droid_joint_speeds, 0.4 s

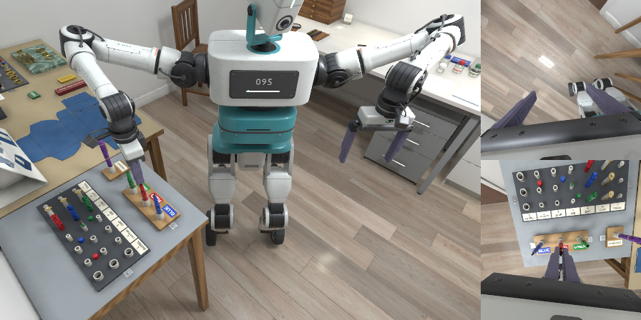R joints 3 106 -2 128 -77 81 -84, 317 -379 149, 0 0 -100, -87 -50 0, 8. L joints -17 120 34 126 121 -85 48, 327 295 242, 0 0 -100, 0 -100 0, 128. Torso joints 342. Base. Camera 919 -120 831, -70 6 -71, 4 100 4

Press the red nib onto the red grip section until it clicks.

[-0.02, 0.00, 0.00, 0.00, -0.01, -0.01, 0.01, 1.00, 0.00, 0.00, 0.00, 0.00, 0.00, 0.00, 0.00, 0.00, 0.000, 0.000, 0.000, 0.000]
